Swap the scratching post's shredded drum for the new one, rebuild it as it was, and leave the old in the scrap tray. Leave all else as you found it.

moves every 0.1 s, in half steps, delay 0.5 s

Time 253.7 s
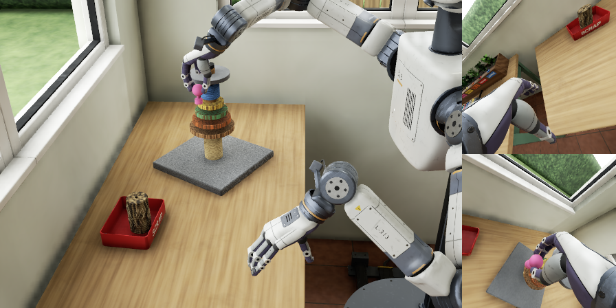C531 R471659613500600500419500558025t515527624i524567625m506567625r490543556l478542551e546607666 L520698478500600500599500510096t515512623i521394624m504394625r487393622l472396602e605697450

R516468568500476500500
R512492554
R508506533
R503506514
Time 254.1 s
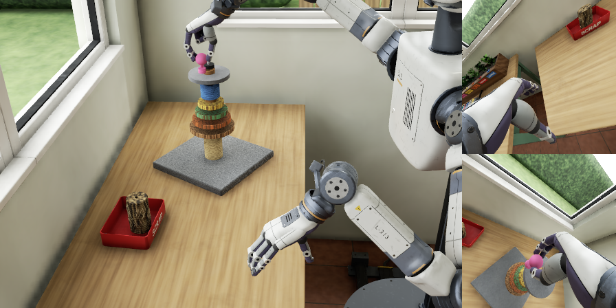C531 R475640628500600500405500530025t515527624i524567625m506567625r490543556l478542551e556606679 L520698478500600500599500510096t515512623i521394624m504394625r487393622l472396602e605697450

hold
hold
hold
hold
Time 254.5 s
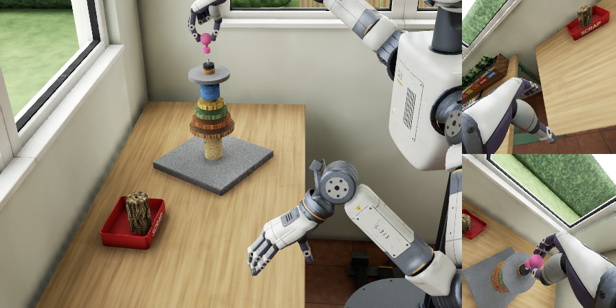C531 R477632640500600499401500514025t515527624i524567625m506567625r490543556l478542551e564609688 L520698479500600500599500510096t515512623i521394624m504394625r487393622l472396602e605697450

R500508500503500499500
R500518500
R501524498504500500500
R501524498
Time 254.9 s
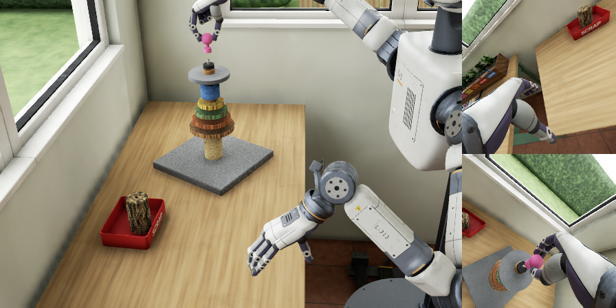C531 R478633643500600500401500514025t515527624i524567625m506567625r490543556l478542551e565610689 L520698478500600500599500510096t515512623i521394624m504394625r487393622l472396602e605697450

R501518498
R500512500
R500510500
R500510500
R500508500
